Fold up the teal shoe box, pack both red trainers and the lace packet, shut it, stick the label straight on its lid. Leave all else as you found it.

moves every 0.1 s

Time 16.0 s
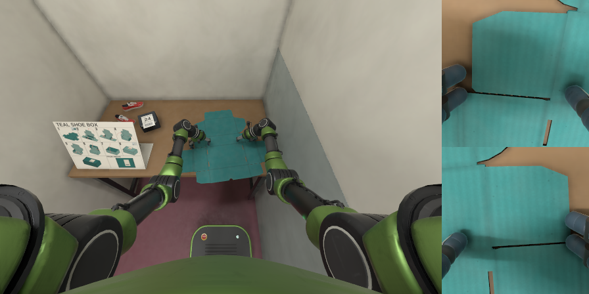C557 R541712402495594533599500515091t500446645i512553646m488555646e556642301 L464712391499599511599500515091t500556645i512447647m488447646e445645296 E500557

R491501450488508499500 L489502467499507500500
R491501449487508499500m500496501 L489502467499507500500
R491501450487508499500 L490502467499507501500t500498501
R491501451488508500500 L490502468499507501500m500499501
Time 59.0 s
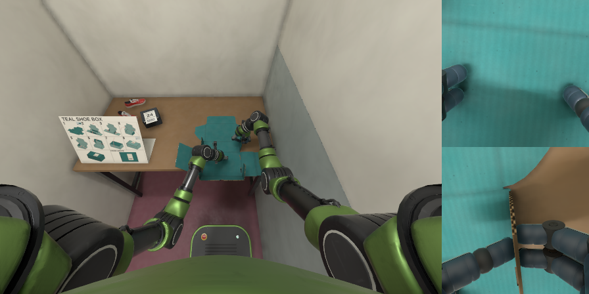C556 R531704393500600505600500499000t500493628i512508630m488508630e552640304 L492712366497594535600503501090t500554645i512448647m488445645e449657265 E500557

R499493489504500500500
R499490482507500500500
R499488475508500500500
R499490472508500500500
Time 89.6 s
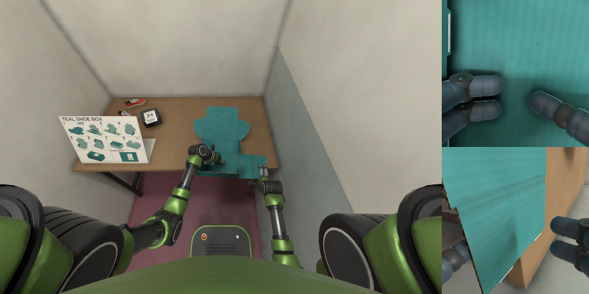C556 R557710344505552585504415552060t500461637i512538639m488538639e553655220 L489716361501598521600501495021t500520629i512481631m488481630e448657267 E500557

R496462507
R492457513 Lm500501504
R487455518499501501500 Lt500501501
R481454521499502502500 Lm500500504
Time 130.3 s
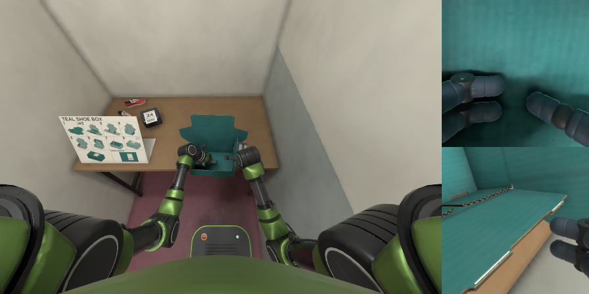C556 R524677358504562579518422560060t500461637i512537638m488538639e553659250 L476716360502598520600499495018t500518627i512483630m488482628e446658265 E500557

R486499506491513516500t500501501
R489502505492514516500
R492503505492515516500
R494507505489521520500
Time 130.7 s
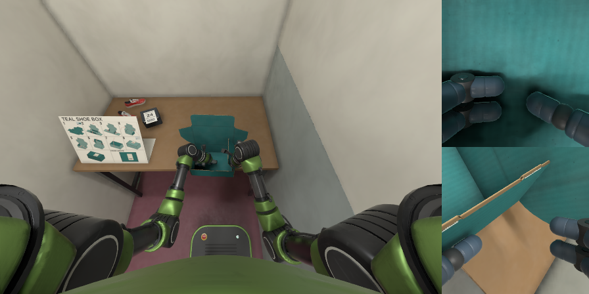C556 R520677360504569572538432563059t500462638i512537638m488538639e551659255 L476716360502598520600499495018t500518627i512483630m488482628e446658264 E500557

R496510507485527526500t500499500
R497515507480535532500
R499518507478538536500
R499517505480536535500t500498499
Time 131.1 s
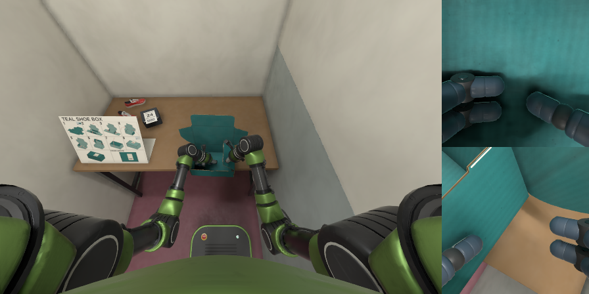C556 R519682362502582557574460554058t500462638i512537638m488538639e551658261 L476716360502598520600499495018t500518627i512483630m488482628e446658264 E500557

R500516503484532532500
R499514501488528528500
R499514500490527527500t500497500
R496517499489530530500t500496501
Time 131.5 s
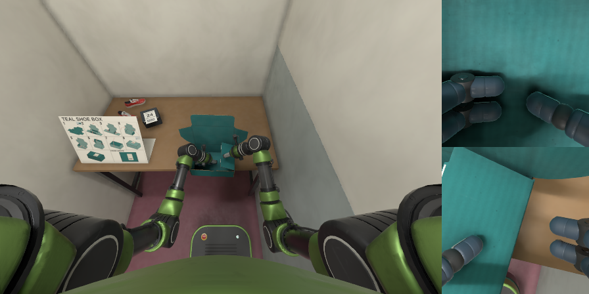C556 R518686363490589544596496529058t500462637i512537638m488538639e552658260 L476716360502598520600499495018t500518627i512483630m488482628e446658264 E500557

R494520499489532534500
R492519501491527530500
R491516503494519523500
R490513506497510511500
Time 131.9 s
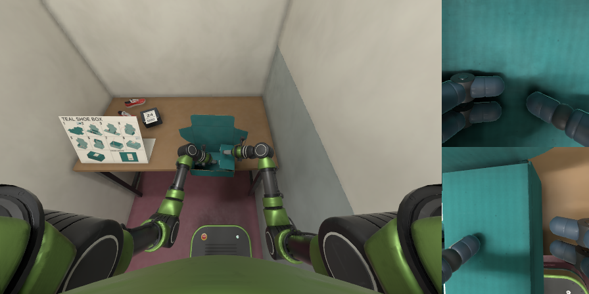C556 R516692363474588540596529499061t500460637i512537638m488538639e553659255 L476716360502598521600499495018t500518627i512483630m488482628e446658265 E500557

R490511507499504502500
R491510506500501493500
R493510504500500487500
R495512502500500484500t500501500
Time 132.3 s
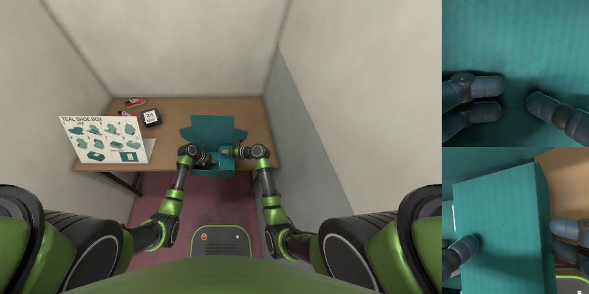C556 R513695365477589540596527495062t500459638i512537638m488538639e553659256 L476716360502598520600499495018t500518627i512483630m488482628e446658264 E500557

R496515501500500485500
R498519500500500491500
R499521499500500498500t500501500
R501516499t500501500
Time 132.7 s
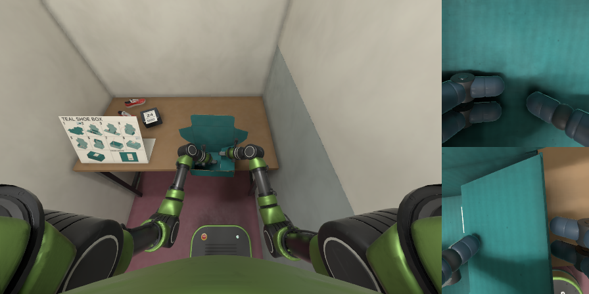C556 R512700365487591539599516495061t500460637i512537638m488538639e552659258 L476716360502598520600499495018t500518627i512483630m488482628e446658264 E500557

R501510499t500502500
hold
hold
hold
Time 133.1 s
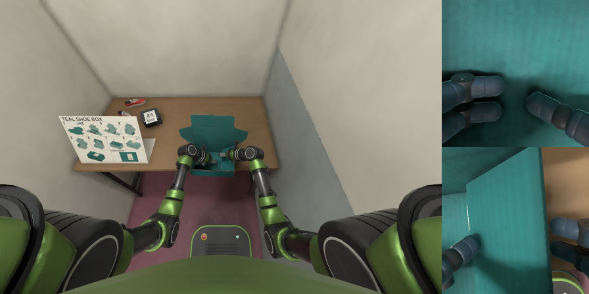C556 R512703365486591539598517495060t500461637i512537638m488538639e552659257 L476716360502598520600499495018t500518627i512483630m488482628e446658264 E500557

hold
R498504500500500497500i500495493m500495493
R497509501500500493500
R498512502500500491500i500496493m500497496
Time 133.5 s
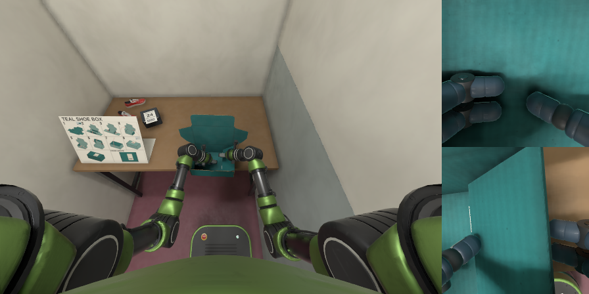C556 R512704365489591539599514495057t500461637i512534633m488535633e552659257 L476716360502598520600499495018t500518627i512483630m488482628e446658264 E500557

R500513502500500490500t500505499i500499501m500498501
R503512501499500489500t500515496i500493502m500491501
R505510500499500489500t500523492i500487500m500485498
R506507500t500521492i500484497m500483496
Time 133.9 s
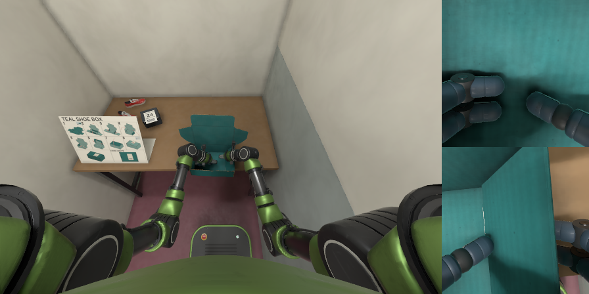C556 R514708366500592539600502495035t500477633i512529633m488529634e551658259 L476716360502598520600499495018t500518627i512483630m488482628e446658264 E500557

R506507499t500513493i500485494m500485494
R505507499t500516487i500475488m500475488
R505507499i500477490m500478490
R505506498t500513490i500481492m500481492
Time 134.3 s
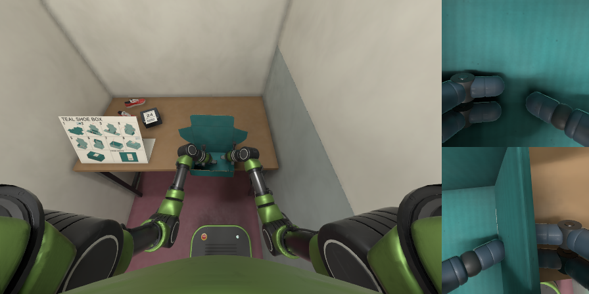C556 R516709366502592539600500495015t500485627i512517628m488517628e551658259 L476716360501598520600500495018t500517627i512483630m488482628e445658264 E500557

R504505498500500500500t500511494i500485495m500486495 L500504498500500500500
R504505498i500488496
R504505498m500490497 Lm500499502
R504505498t500513493i500489496m500489496
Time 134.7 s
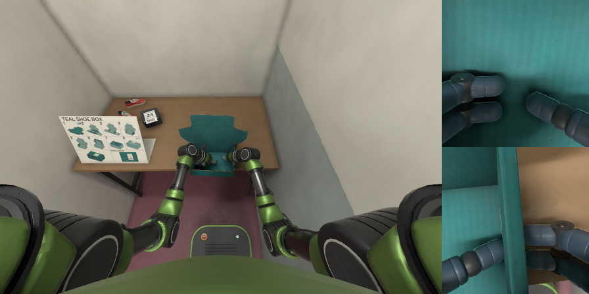C556 R517710366502592539600500495011t500485627i512513627m488513627e552658259 L476716360501598520600500495018t500518627i512483630m488482628e446658265 E500557

R504505498
hold
Rt500512494i500490497m500491497
R502503498
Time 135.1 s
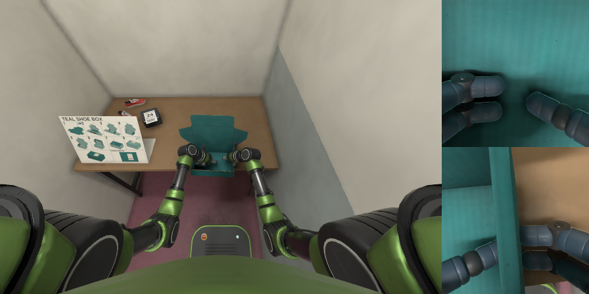C556 R518711366502592539600500495007t500486627i512510627m488510627e552659259 L476716360501598520600500495018t500518627i512483630m488482628e446658265 E500557

hold
hold
Rt500513493i500490496m500491497
hold
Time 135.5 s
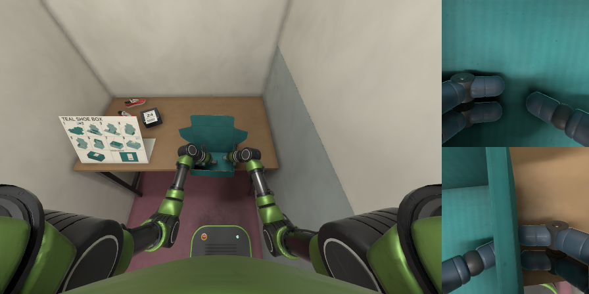C556 R518711366502592539600500495006t500487627i512509627m488509627e552658259 L476716360501598520600500495018t500518627i512483630m488482628e446658265 E500557

hold
hold
hold
R500509499502501498500t500513494i500490496m500491497
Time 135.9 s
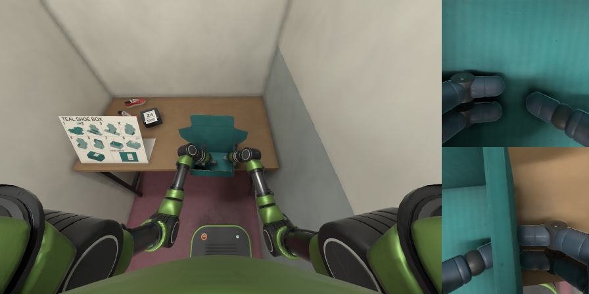C556 R518711366502592539600500495004t500487627i512509627m488509627e552659259 L476716360501598520600500495018t500518627i512483630m488482628e446658264 E500557

R500515499503502496500t500510496i500492497m500493498
R500520499503502496500t500507498i500494498m500495499
R500525498t500507496i500495499m500495499
Rt500506497i500496499m500496499
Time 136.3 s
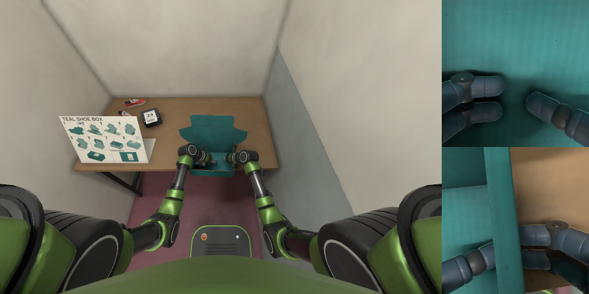C556 R518713367506591542600497493004t500488627i512509628m488510628e552659258 L476716361501598521600500495018t500518627i512483630m488482628e446658265 E500557

R501518498t500505498i500496500m500497499
Rt500504499i500497500 L500504499
hold
Rt500503499m500497499
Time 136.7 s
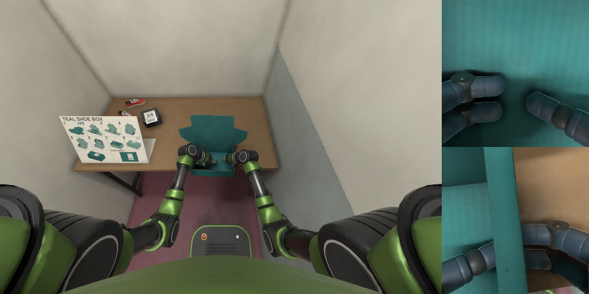C556 R518714367506591541600497493005t500488627i512510629m488510629e552659259 L476716361501598521600500495018t500518627i512483630m488482628e446658266 E500557

Ri500497499
Rm500497500
hold
Rt500502499i500498499m500498499
Rt500501500i500499500m500499500
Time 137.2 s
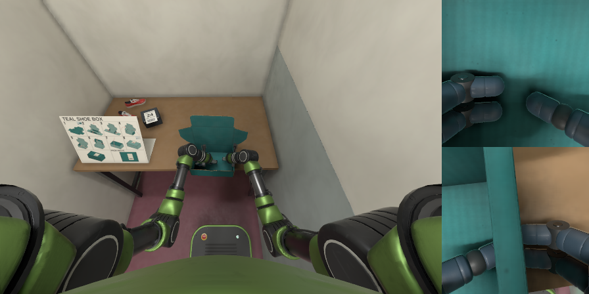C556 R518714367506591540600496493005t500488627i512510629m488511629e552659259 L476716361501598521600500495018t500518627i512483630m488482628e446658266 E500557

Rt500499500i500501500m500500499
Rt500498500i500502500m500502500
Rt500498500i500502500
hold
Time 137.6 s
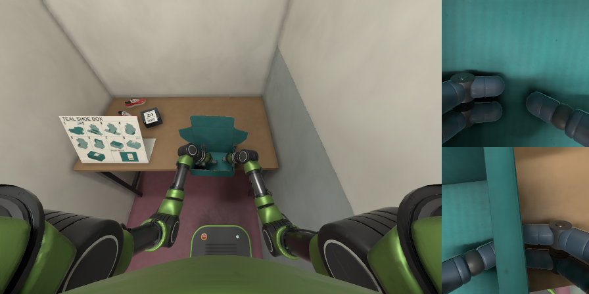C556 R518714366506592539600496493009t500486627i512512629m488512629e552659260 L476716361501598521600500495018t500518627i512483630m488482628e446658266 E500557

Rt500499500
Rt500500499
Rt500501500
hold
Rt500500501i500501500m500501500
Rt500499501i500502500
hold
Rt500498501i500501501m500501501
Rt500498501i500501501m500502501
Rt500498501i500501501
Rt500498501
Rt500503501i500496501m500496501
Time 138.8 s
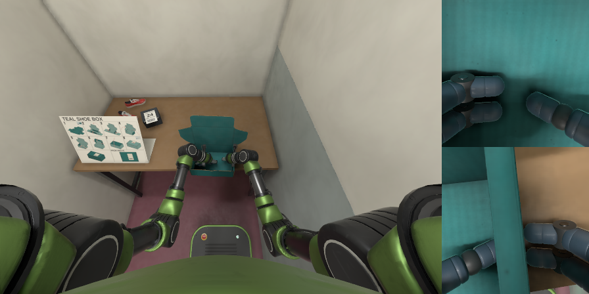C556 R518714366506592539600496493014t500484629i512515630m488515630e552659260 L476716361501598521600500495018t500518627i512483630m488482628e446658266 E500557

Rt500504501
Ri500495500m500495500
Rt500505500i500494500m500495500
Rt500501499i500499499m500499499
Rt500504497i500497498m500497498
Rt500507495i500494496m500494496
Rt500510493i500492495m500492495
hold
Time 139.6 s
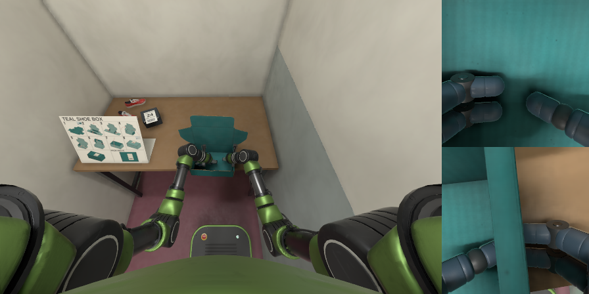C556 R518714366506592539600496493004t500489629i512510630m488510630e552659260 L476716361501598521600500495018t500518627i512483630m488482628e446658265 E500557

Rm500492496
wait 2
L500501499
L500485499
R501511500 L500466499
R501505500 L500448501t500501501i500499500
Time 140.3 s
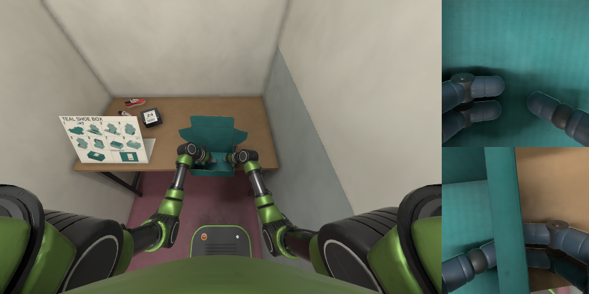C556 R518714366506592539600496493004t500489629i512510630m488510630e552658259 L476713360501598520600500495019t500518628i512483630m488481630e446658265 E500557

R501498500 L499440500t500502501i500498501m500500501
R502497500 L496437499
R501497500 L491437496t500501501
L480440489
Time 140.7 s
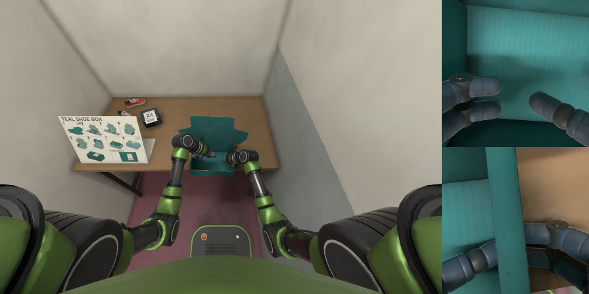C556 R518714365506591540600496493004t500489629i512510630m488510631e552659257 L475692359502598521600499495022t500520629i512481631m488481630e446657265 E500557

L467445482
L456453475
L451460474
L461473479
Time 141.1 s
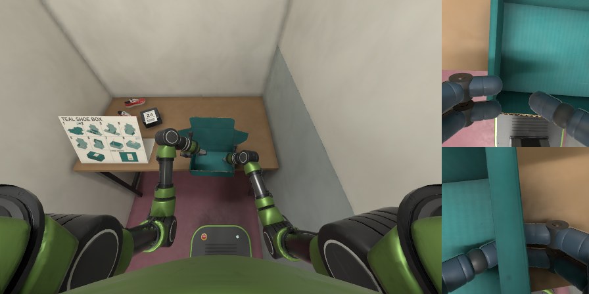C556 R518713365506591541600496493004t500489629i512510630m488510631e552659257 L462677353502598521600499495022t500520630i512481631m488481631e444658264 E500557

hold
hold
hold
hold
hold
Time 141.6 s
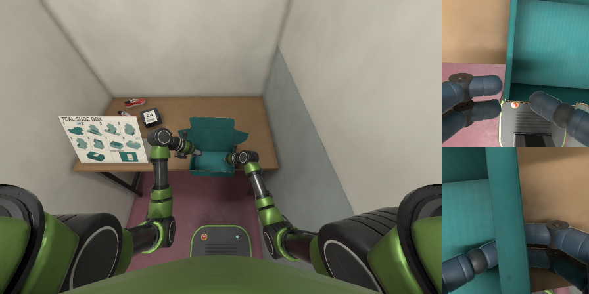C556 R518714365507591541600496493004t500489629i512510630m488510631e552659257 L458675351501598520600500495022t500520630i512481631m488481631e443658263 E500557

hold
hold
R500499498 L500500499
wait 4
R500499509500499500500
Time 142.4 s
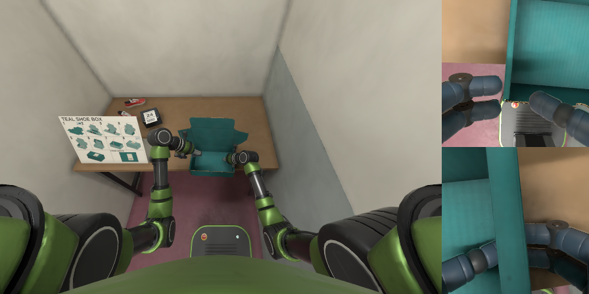C556 R518713365507591541600496493004t500489629i512510630m488510631e552659256 L458675351501598520600500495022t500520630i512481631m488481631e443658263 E500557

R500499519
R500499531500498500500
R500500539501497500500 L500500499
R499500543501497500500
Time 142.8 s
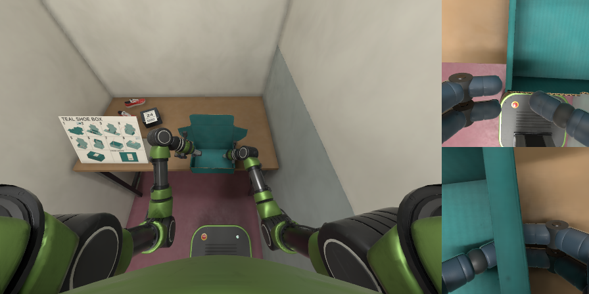C556 R518713373506591541600496495004t500489629i512510630m488510631e551658264 L458675351501598520600500495022t500520630i512481631m488481631e443658263 E500557

R499500544501497500500
R500500540501497500500
R500500534
R500499522
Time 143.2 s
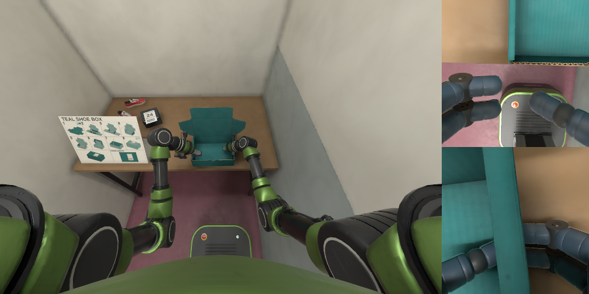C556 R518713385504591541600496498004t500489629i512510630m488510631e549654277 L458675351501598520600500495022t500520630i512481631m488481631e443658263 E500557

R500500512
hold
hold
hold
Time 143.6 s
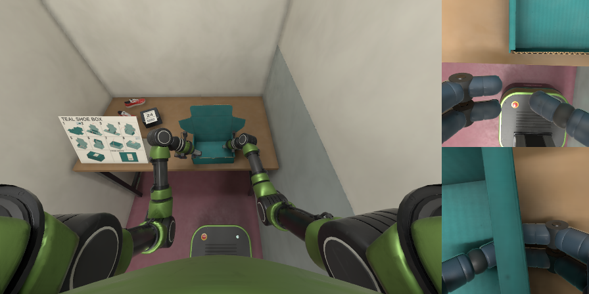C556 R518713388504591541600496499004t500489629i512510630m488510631e548653281 L458675351501598520600500495022t500520630i512481631m488481631e443658263 E500557

hold
Rt500507496i500495497m500494496
Rt500502499i500498499m500498499
Rt500499500i500501500m500501500
Rt500498500i500502500m500502500
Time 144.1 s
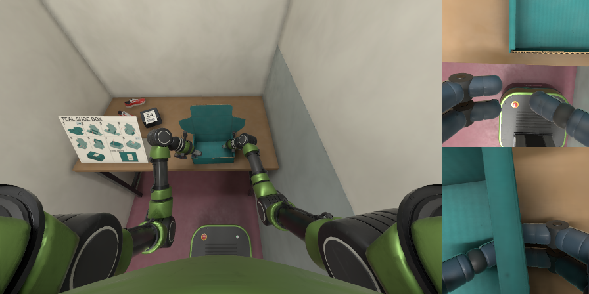C556 R518713389504591541600496499006t500488629i512511631m488511631e548653281 L458675351501598520600500495022t500520630i512481631m488481631e443658263 E500557

Rt500497500i500503500m500503500
Rt500496500i500504500m500504500
Rt500487500i500512500m500512500
Rt500487500i500512500m500512500
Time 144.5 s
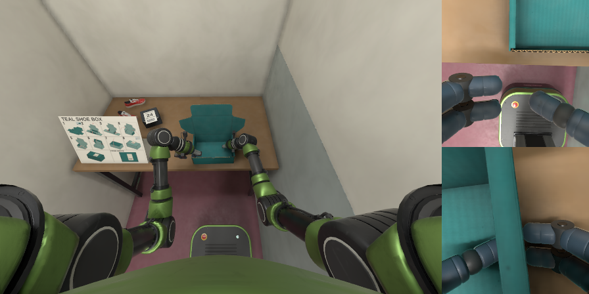C556 R518713389504591542600496498017t500482629i512516631m488516631e548653280 L458675351501598520600500495022t500520630i512481631m488481631e443658262 E500557

Rt500491500
hold
R500499499
R500494498500499501500
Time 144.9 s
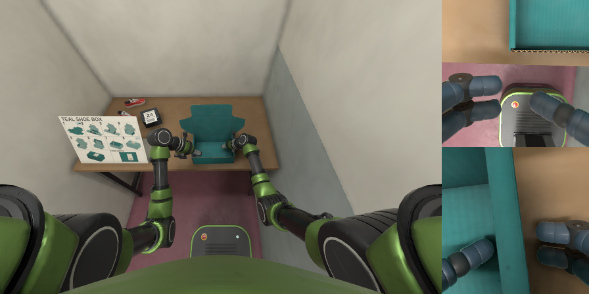C556 R518713389504591542600496498035t500473629i512525631m488525631e548653280 L458675351501598520600500495022t500520630i512481631m488481631e443658262 E500557

R499487498
R499478499501499502500
R500469499
R500460499
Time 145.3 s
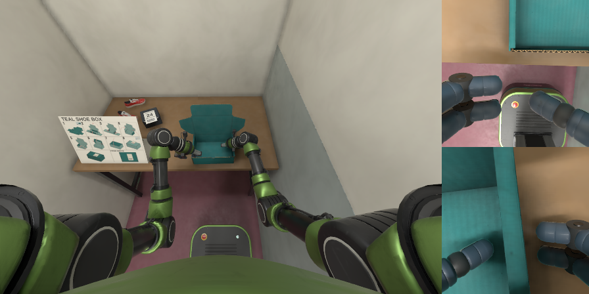C556 R518708388502591542600498499035t500473629i512525631m488525631e549653279 L458675350501598520600500495022t500520630i512481631m488481631e443658262 E500557

R500453499
R500449499
R500447500
R500448500
